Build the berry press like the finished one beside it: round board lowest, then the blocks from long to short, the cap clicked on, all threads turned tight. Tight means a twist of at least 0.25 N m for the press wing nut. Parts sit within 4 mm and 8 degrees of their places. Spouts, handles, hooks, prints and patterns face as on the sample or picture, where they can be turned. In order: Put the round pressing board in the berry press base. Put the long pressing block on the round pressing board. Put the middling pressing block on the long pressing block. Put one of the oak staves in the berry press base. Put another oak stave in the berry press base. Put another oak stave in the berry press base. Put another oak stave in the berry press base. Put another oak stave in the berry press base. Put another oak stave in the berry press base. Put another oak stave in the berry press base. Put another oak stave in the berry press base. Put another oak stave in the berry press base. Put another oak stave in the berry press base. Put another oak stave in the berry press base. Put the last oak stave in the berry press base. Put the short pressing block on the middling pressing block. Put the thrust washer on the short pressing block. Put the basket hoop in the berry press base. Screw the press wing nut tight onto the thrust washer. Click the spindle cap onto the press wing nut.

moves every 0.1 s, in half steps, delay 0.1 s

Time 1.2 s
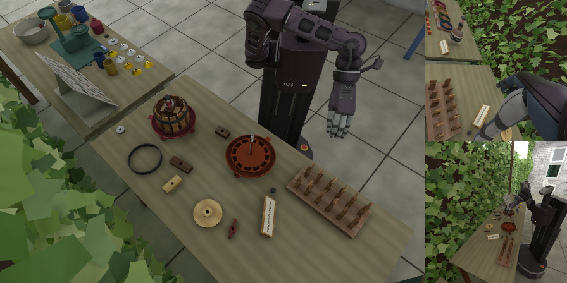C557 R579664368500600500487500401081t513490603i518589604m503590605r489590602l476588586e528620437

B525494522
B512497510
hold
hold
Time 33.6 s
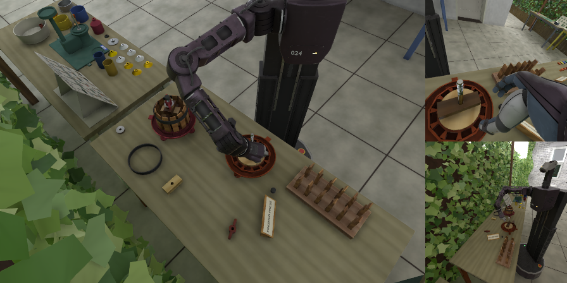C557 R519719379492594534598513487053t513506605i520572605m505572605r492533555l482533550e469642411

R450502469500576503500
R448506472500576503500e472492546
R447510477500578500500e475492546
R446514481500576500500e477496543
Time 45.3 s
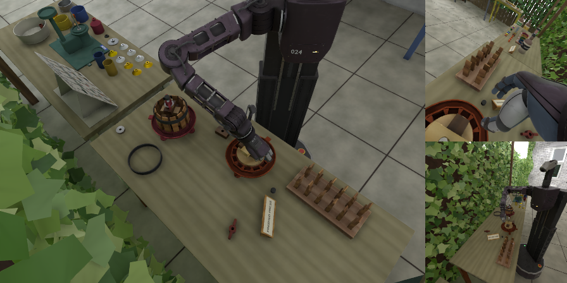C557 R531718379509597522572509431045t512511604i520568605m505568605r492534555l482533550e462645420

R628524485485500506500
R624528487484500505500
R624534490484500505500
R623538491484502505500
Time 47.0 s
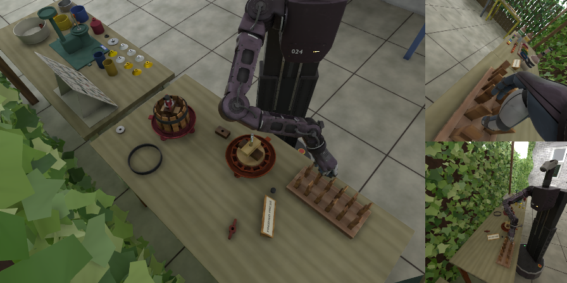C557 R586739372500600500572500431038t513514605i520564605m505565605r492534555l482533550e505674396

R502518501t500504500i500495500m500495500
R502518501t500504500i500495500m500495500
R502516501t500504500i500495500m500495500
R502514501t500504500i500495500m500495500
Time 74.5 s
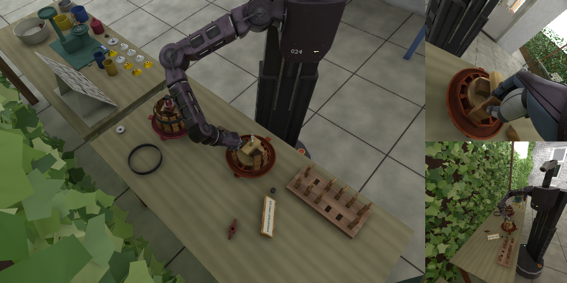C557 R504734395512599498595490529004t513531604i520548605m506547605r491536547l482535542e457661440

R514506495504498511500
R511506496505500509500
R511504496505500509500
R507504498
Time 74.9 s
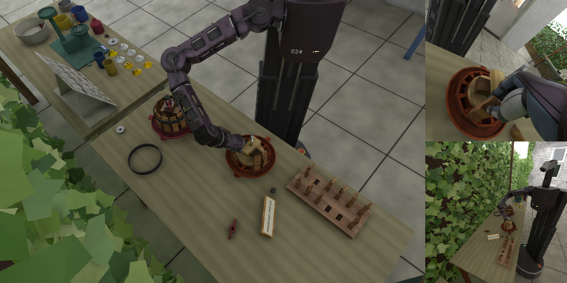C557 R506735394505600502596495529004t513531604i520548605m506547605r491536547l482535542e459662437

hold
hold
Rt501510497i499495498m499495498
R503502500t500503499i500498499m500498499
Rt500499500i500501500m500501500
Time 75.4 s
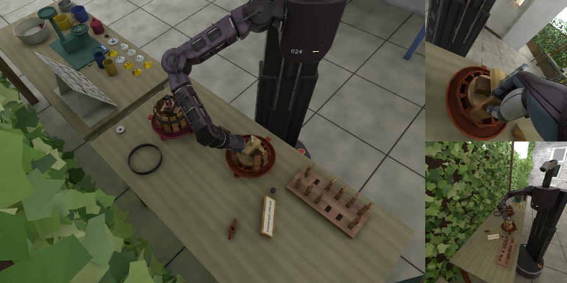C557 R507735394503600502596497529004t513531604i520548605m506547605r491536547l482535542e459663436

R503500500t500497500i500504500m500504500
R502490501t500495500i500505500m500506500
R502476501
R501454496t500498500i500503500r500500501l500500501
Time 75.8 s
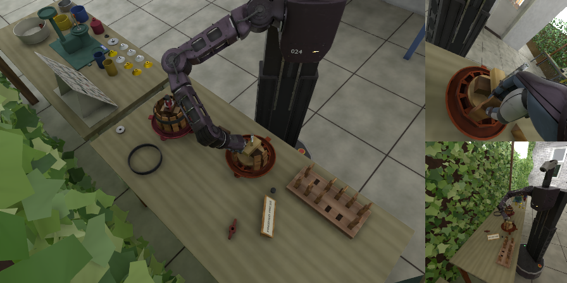C557 R507735394503600502596497529010t513528604i520551605m506551605r491536547l482535542e459662436

R504434485500504500500t500499500r500499505l500499503
R520432452500516500500r500499504l501498505
R539440417500528500500m499500500r500498504l500499503e515492451
R564460398499538502500r500499504l501498503
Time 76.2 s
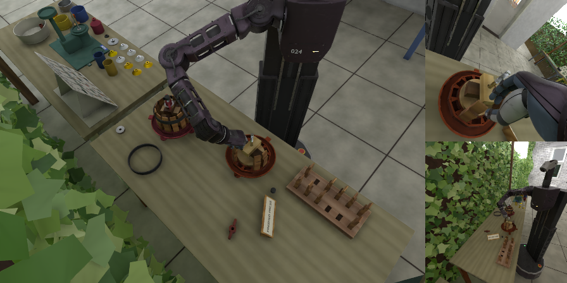C557 R508723390503600502597497525016t513525604i520554605m506554605r492535550l482534545e458659436

R582476394499542502500r500500504l500499503
R597490403499544502500
R606498412499544502500r500500502
R612506424499544502500
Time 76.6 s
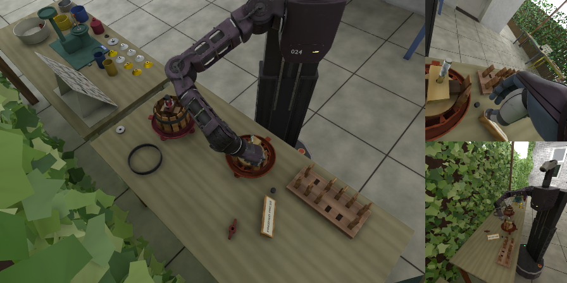C557 R523718369502600502600498498016t513525604i520554605m505554605r492534555l482533549e465661422

R617512431499544502500e563516432
R622518443499544502500e569516434
R625522450496544502500
R629528461497544500500
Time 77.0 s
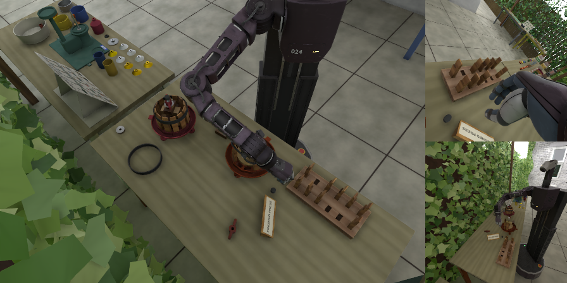C557 R546720355501600501595499468016t513525604i520554605m505554605r492534555l482533550e478664407

R632534470499542502500
R628546488499540502500
R622558503499540502500
R591572513497530500500
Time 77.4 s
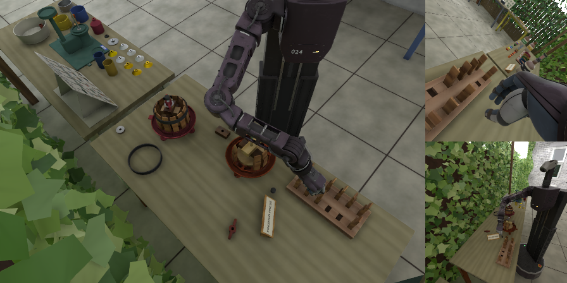C557 R571726348500600501581501442016t513525604i520554605m505554605r492534556l482533550e497671398

R556580516497518500500
R526574512
R509556507
R502532504
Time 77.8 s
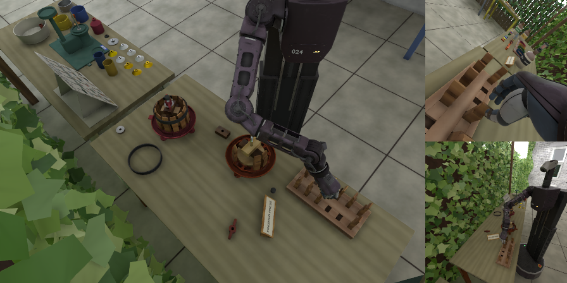C557 R584741351500600500572500430016t513525604i520554605m505554605r492534556l482533550e511682399

hold
hold
hold
hold
hold
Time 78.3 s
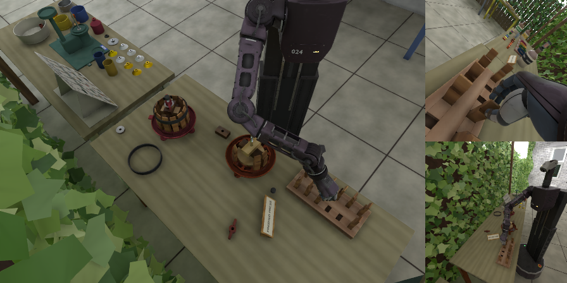C557 R585745351500600500572500430016t513525604i520554605m505554605r492534556l482533550e512684400

R499508502t500505500i500495500m500495500
R497514500
R500512500i500495500m500495500
R502504501t500504500i500495500m500495500
Rt500501500i500495500m500495500
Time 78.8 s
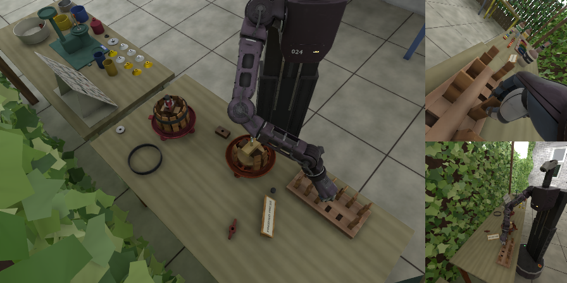C557 R584747351500600500572500430007t513529605i520549605m505549605r492534556l482533550e512685401

Ri500499500m500499500
Rt501508497i499498498m500498498r500500499
Rt501514495i499496498m500497497r500500497l501500498
Rt502516494i499494498m500494497
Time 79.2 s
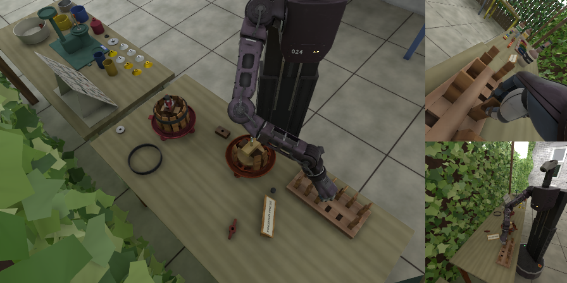C557 R584747351500600500572500430006t513529605i520547605m505547605r492534555l482533550e512685401

R502490501t501514495i499493498
R502472501i498492497m499493497r500500498l501500498
R498446499r500500498e482472484
R494424495500498500500i498493497r500500498l500500498
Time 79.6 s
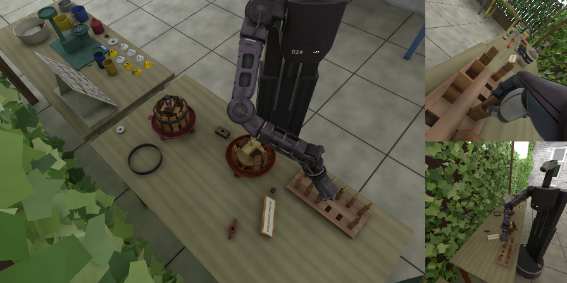C557 R584745351500600500572500430004t513531604i520547605m506548605r492533552l483533547e512684401

R474410485500496500500
R446404476497492500500r500500498l500500498
R414410471496490499500
R393424475494488498500
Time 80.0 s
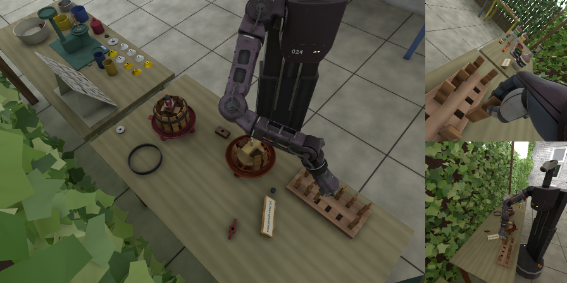C557 R578728348500600499574499432004t513531604i519547605m505547605r492533550l482533545e504675397

R380442485494486498500r500501498l500501499
R373456498494484498500
R372470512494486498500
R370478524492486497500e412468568
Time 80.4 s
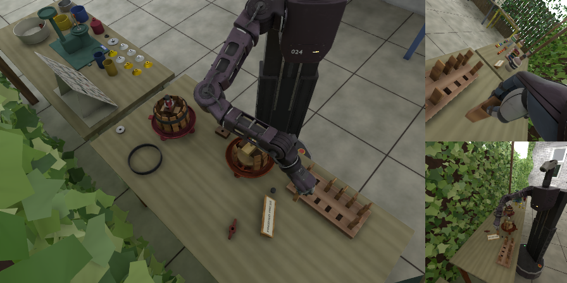C557 R555716344502600495580495440004t513531604i519547605m505547605r492534548l482534544e485665402

R373486536492486497500e418470576
R375494547494484498500
R379500558494484498500
R382504568494484498500
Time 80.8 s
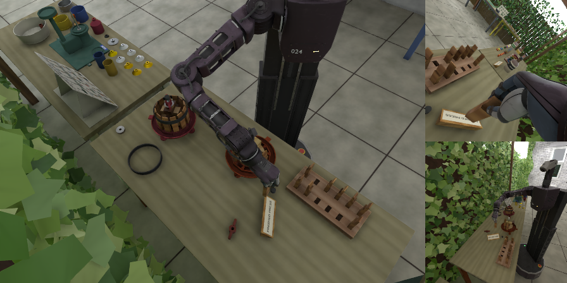C557 R528712350505599490585490448004t513531604i519547605m505547605r492534548l482534544e468659418

R389508578492486497500
R399512588492486497500r499501499l500501499
R410516597494484498500
R421520608495484496500
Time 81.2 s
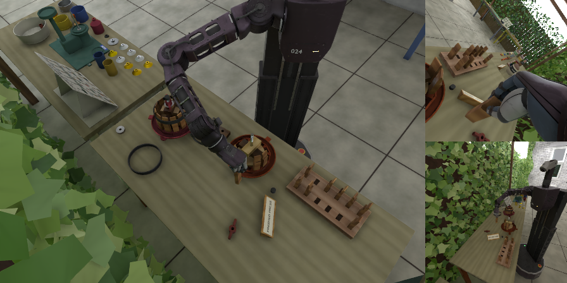C557 R505714365509599485589486457004t513531604i519547605m505547605r492534548l482534543e457656438

R442526617495484496500
R465530624494486495500
R497534622494486495500
R532536613495486496500
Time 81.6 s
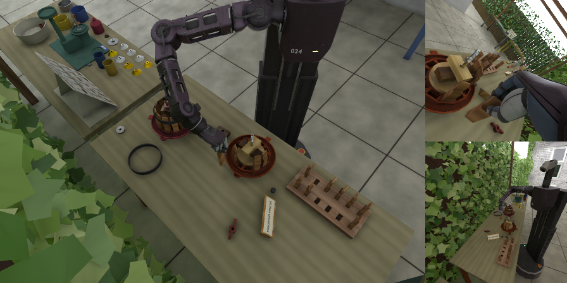C557 R492719388513598482593481468004t513531604i519547605m505547605r491535547l482535543e452647456

R554536584497488498500
R559530548497492498500
R545524517498494499500
R524516501
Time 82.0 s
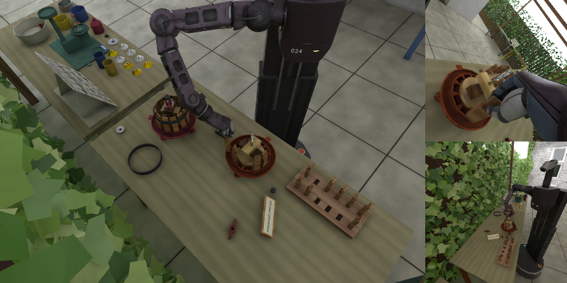C557 R500726406517597480594478475004t513531604i519547605m505547605r491535547l482535543e451643461

R511508499
hold
hold
hold
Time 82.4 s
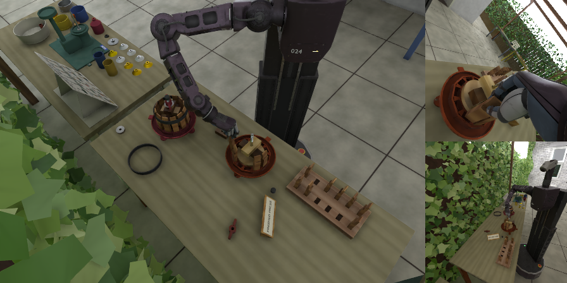C557 R503728406517597480595478477004t513531604i519547605m505547605r491535547l482535543e451645460

hold
R502502497
R505504496499496502500
R508506496
R507508498499496502500
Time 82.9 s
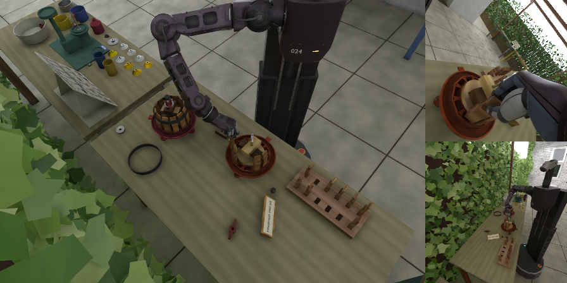C557 R503729406517597480595478478004t513531604i519547605m505547605r491535547l482535543e452646460

R506510499
R500510503
R498506506
R499504507
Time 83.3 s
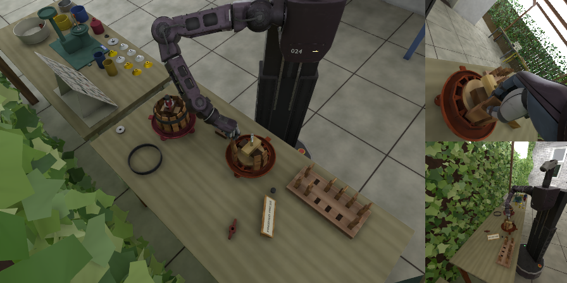C557 R503731406517596480596479480004t513531604i519547605m505547605r491535547l482535543e452647459

R501504506
R504504501505500504500
R506504495508500506500
R510504490509498507500
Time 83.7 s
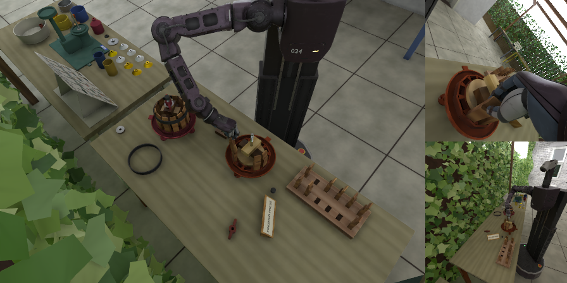C557 R503732407516597481596480479004t513531604i519547605m505547605r491535547l482535543e452647459

R510504490509498507500
R509504489509500507500
R509506489509500507500
R509506489509500507500
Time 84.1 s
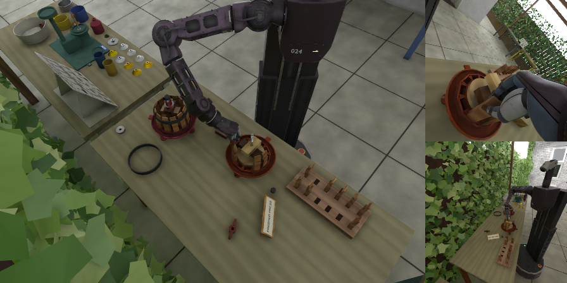C557 R504733405512599487597486479004t513531604i519547605m505547605r491535547l482535543e452650457

R510504490509498507500
R509506492509498507500
R507506491508500506500e503508480
R507506491508500506500
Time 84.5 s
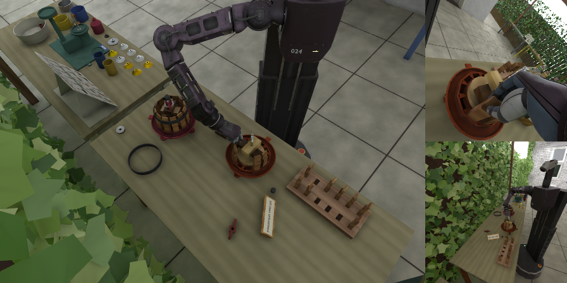C557 R506734404507600494597492479004t513531604i519547605m505547605r491535547l482535543e453653454

R506502492
hold
hold
hold
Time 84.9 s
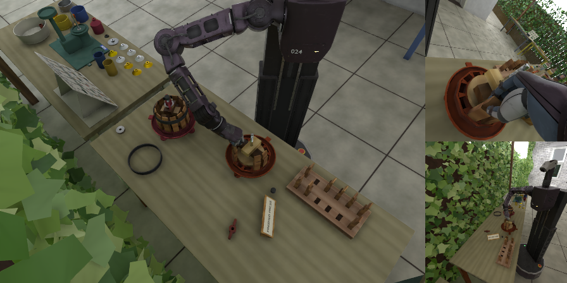C557 R506735402504600498598495479004t513531604i519547605m505547605r491535547l482535543e453654451

R502500501t500507498i500496499m500496498r500501500
Rt501500500i500499500m500499500r500500499
R501502498t500498500i500502500m500502500r500499500
R503500500t500496500i500504500m500504500r500499500
R503492500i500505500m500505500
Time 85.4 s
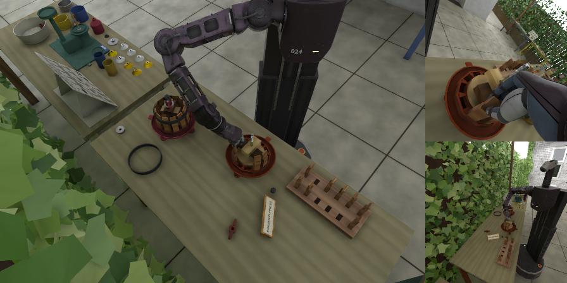C557 R506735402504600498598495479007t513529604i520549605m505548605r491535547l482535543e453654451

R502478501
R501456498t500498500m500503500r500499502l500499501
R500440490i500501500r500499505l500498504
R497438458502498501500i500501500
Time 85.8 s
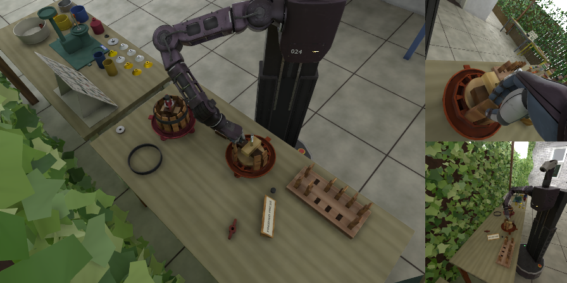C557 R506729402504600498598495479015t512526604i520553605m505553605r491534548l482534543e453651452

R505448425r500500506l501499503
R538462415502496501500r500501503l501500504
R572474429502494501500r500501503
R578474454
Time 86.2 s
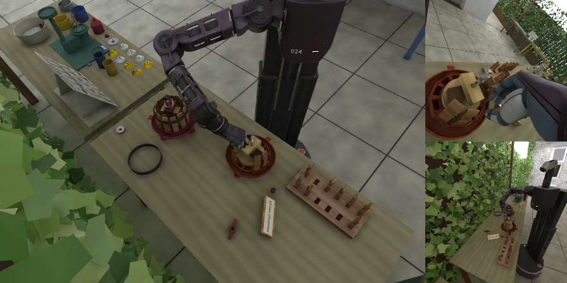C557 R510720389504600499598496481016t512525604i520554605m505554605r492534554l482533548e454653446

R560468475r500500501
R530476490
hold
hold
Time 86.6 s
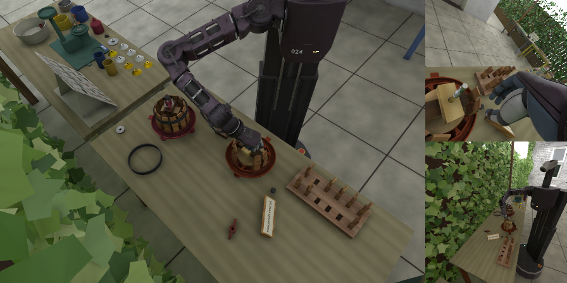C557 R520715384503600499598497482016t512525604i520554605m505554605r492534555l482533550e457656437

hold
hold
B500502499
R503500502 B500507496
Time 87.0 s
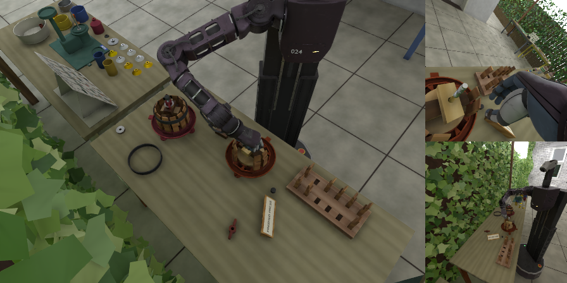C557 R520715384503600499598497482016t512525604i520554605m505554605r492534555l482533550e457656437

B500514490
B499522485
B499530480
B499538475
